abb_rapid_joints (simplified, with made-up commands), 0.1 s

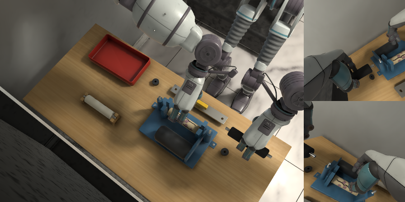R joints 133 31 -115 130 -134 79 -70, 620 1 143, 11 0 -99, 99 -1 11, 41, tips 22 27 154, 30 89 155, 6 89 155. L joints 99 68 -72 136 52 -80 68, 596 231 172, 0 0 -100, -100 1 0, 28, tips 21 -33 153, 30 -81 154, 5 -82 154. Torso joints 432. Base. Camera 948 181 1142, -27 -28 -92, -60 80 -7
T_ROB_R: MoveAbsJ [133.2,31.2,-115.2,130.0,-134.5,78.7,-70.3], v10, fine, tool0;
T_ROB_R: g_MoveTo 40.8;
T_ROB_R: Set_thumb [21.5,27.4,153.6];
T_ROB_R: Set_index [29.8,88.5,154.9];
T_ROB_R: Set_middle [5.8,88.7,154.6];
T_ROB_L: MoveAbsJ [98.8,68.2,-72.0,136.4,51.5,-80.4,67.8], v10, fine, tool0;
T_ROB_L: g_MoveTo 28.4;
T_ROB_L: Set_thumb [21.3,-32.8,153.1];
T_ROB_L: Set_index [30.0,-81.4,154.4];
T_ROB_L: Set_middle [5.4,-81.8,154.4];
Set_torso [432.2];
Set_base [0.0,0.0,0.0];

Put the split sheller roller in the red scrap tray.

T_ROB_R: MoveAbsJ [131.8,31.4,-116.1,129.7,-136.5,78.4,-69.8], v80, fine, tool0;
T_ROB_R: g_MoveTo 40.7;
T_ROB_R: Set_thumb [21.4,27.1,153.7];
T_ROB_R: Set_index [29.8,88.1,154.5];
T_ROB_R: Set_middle [5.7,89.3,154.7];
T_ROB_L: MoveAbsJ [98.9,68.1,-71.9,136.3,51.6,-80.5,67.8], v10, fine, tool0;
T_ROB_L: g_MoveTo 13.4;
T_ROB_L: Set_thumb [22.3,-51.7,148.1];
T_ROB_L: Set_index [29.7,-71.5,151.3];
T_ROB_L: Set_middle [5.7,-75.0,151.8];
Set_base [0.1,0.1,0.0];
